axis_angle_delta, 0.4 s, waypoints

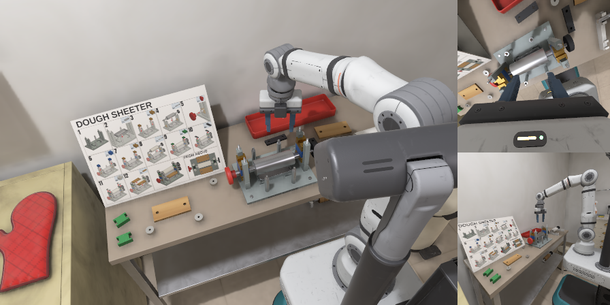R 440 93 970, -1 1 -100, -37 -93 -1, 54. Base. Camera -227 367 1697, 65 -11 -75, -28 -95 -10

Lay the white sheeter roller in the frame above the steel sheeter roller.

position: 0.4 -13.8 -1.0; rotation: -0.03 0.00 -1.00 26.5; gripper: 6.6
base: 0.0 0.0 0.0
